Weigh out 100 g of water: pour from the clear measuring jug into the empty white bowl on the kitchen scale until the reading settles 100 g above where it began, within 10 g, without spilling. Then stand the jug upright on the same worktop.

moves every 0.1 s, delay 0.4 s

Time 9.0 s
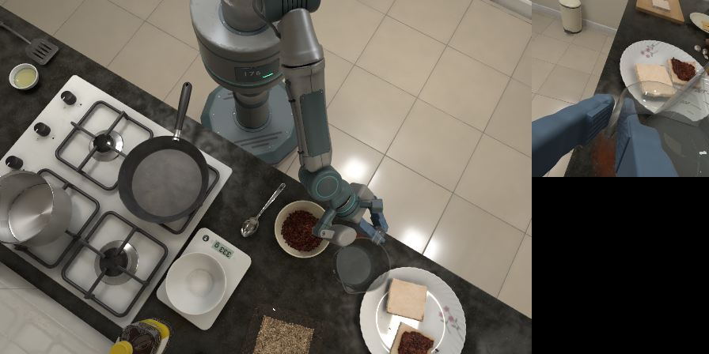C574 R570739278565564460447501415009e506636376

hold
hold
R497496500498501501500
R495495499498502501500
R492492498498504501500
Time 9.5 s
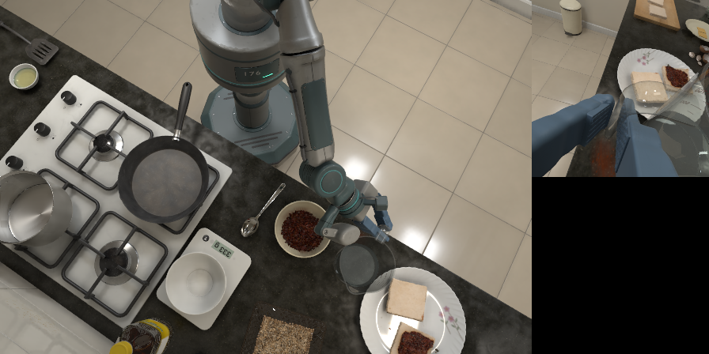C574 R570731278565564460447501415009e506633378

R489490497499505501500
R486487494499507500500
R482486492500509500500
R479485489500511500500
R475484487500513499500
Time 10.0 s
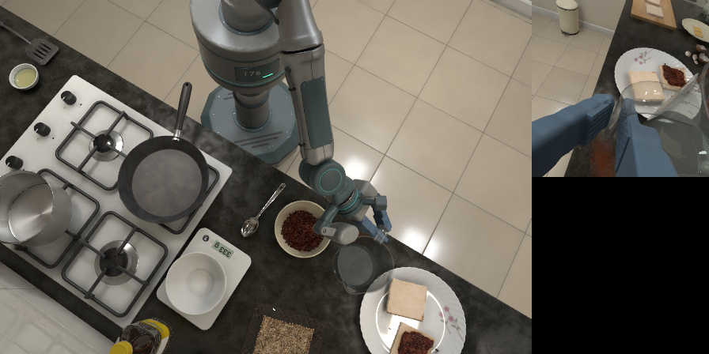C574 R568730278564564458445500416009e505632379

R473484486501514498500
R470485485502515497500
R469485483502516497500
R469487483502516496500
R470488483502515495500
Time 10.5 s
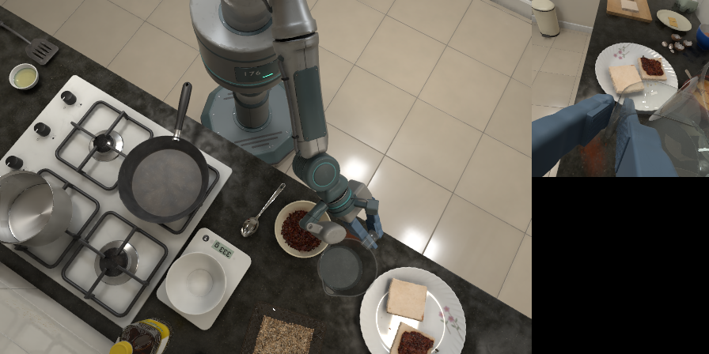C574 R560724273557564449432502427009e502629382

R469490484503515494500
R469492485503515494500
R469493485503514493500
R469494486502513492500
R469494487502513491500
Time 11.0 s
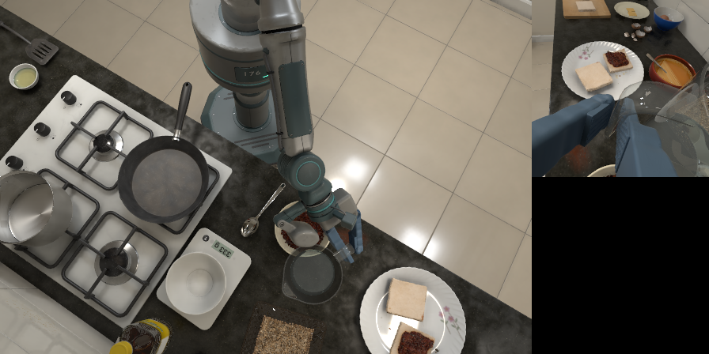C574 R546719265548563439417511445009e498627383

R470496489502513490500
R471496490502512489500
R471498491502510488500
R471498492502509488500
R472499494502508487500
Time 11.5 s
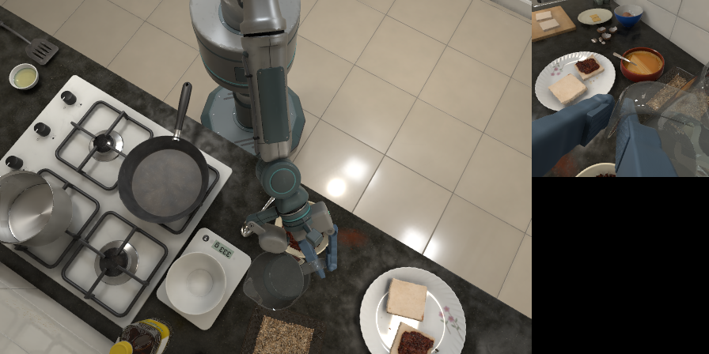C574 R530716256541561432409528470009e493627382

R473499496502507487500
R476500498501506487500
R479500498501504488500
R483500499501503489500
R486500500501502491500
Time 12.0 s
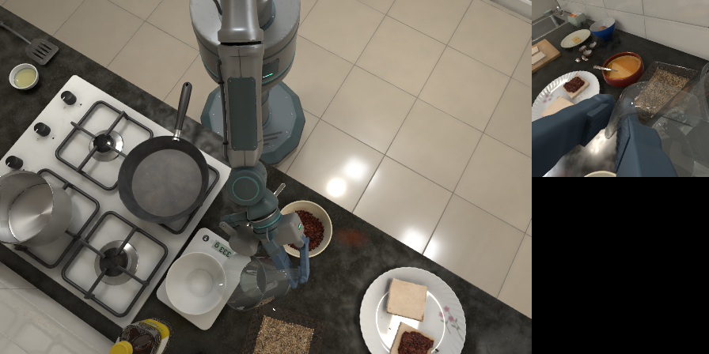C574 R515716251542554427414550488009e486629379

R490500501500501493500
R492499502500500495500
R495498502500500497500
R497498502500500498500
hold
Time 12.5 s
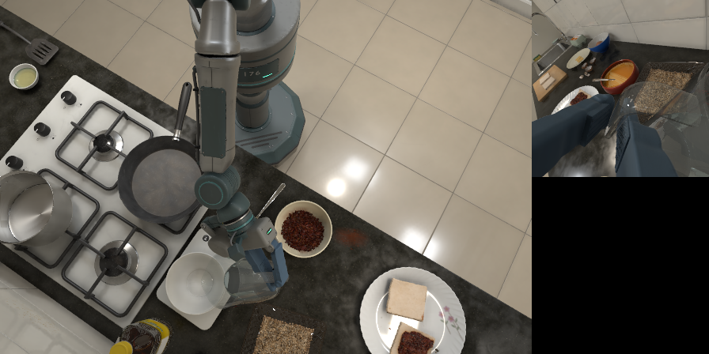C574 R505717249548546425426568495009e479632376

hold
hold
hold
hold
R502498502
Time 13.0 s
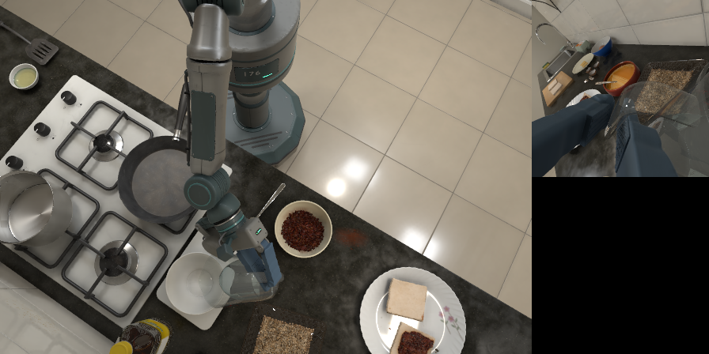C574 R502717249551543425432573495009e477634375

hold
hold
R501497502
hold
hold
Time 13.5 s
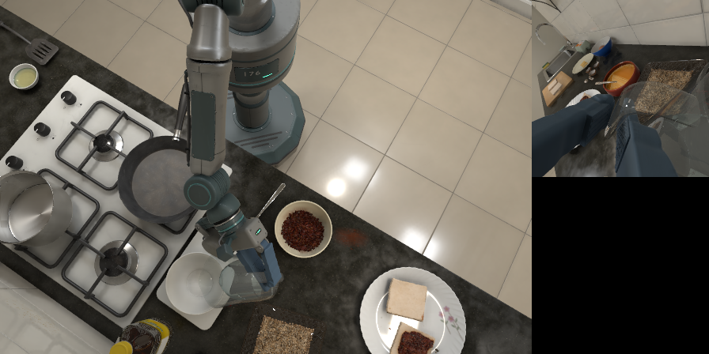C574 R502717249551543425431573495009e477634375

hold
hold
hold
hold
hold
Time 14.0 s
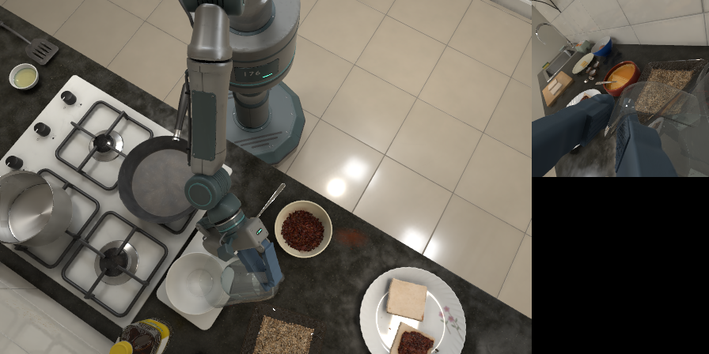C574 R503717249551543425431573495009e477634375

hold
hold
hold
hold
hold
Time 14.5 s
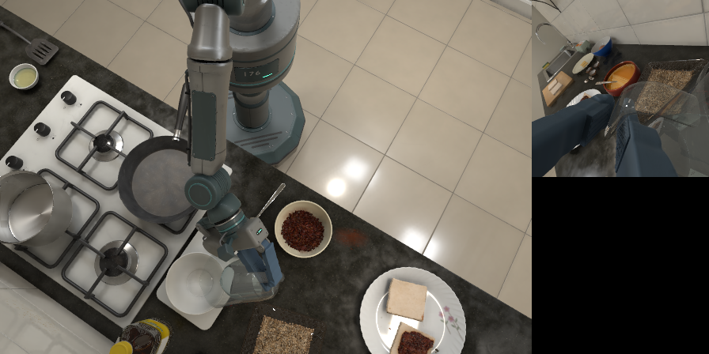C574 R503717249551543425431573495009e477634375

R500497502500500500500
R499496502500500499500
R498495502500500497500
R498494502500500496500
R498494502500500496500
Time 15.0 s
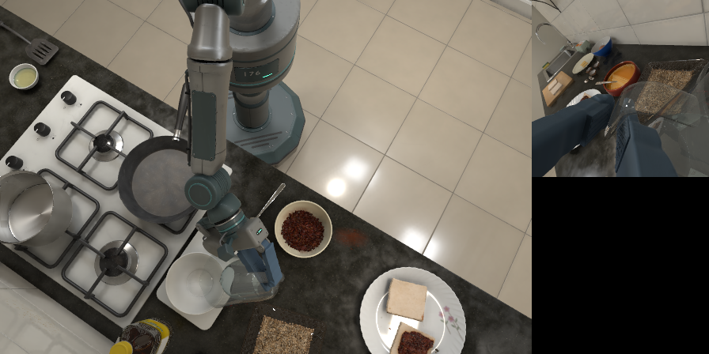C574 R503717249551543425431573495009e477634375

R498493501500500496500
R498493501500500496500
R498494502500500497500
R498495502500500498500
R499496502500500498500
